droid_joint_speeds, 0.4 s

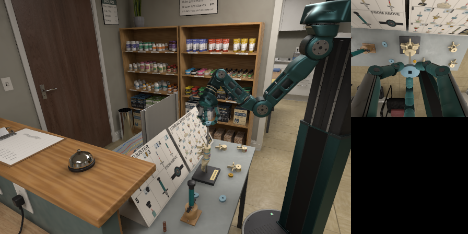R joints 32 28 106 30 -102 146, 490 -195 343, 0 0 -100, -96 -29 0, 33, tips 0 -23 152, 21 12 152, -23 13 152. Torso joints 833. Base. Camera 966 709 780, -29 -88 -37, -95 32 -3

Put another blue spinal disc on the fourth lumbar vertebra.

[0.00, -0.04, -0.02, -0.01, 0.05, -0.03, 0.88, 0.000, 0.000, 0.000, 0.000, 0.000, 0.000, 0.000, 0.000, 0.000, 0.000, 0.000, 0.000, 0.000]
